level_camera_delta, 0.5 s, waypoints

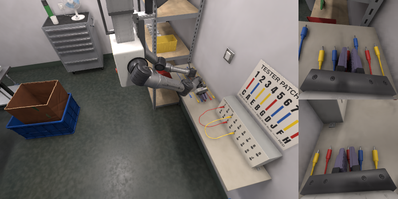R 471 982 812, 34 47 -82, -92 0 -38, 11. L 383 982 1217, -5 47 88, 100 0 6, 11. Base. Camera 1004, -2 77 64, 100 3 0

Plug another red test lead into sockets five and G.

R491407484500454500489 L476409458500529500489 B500500500
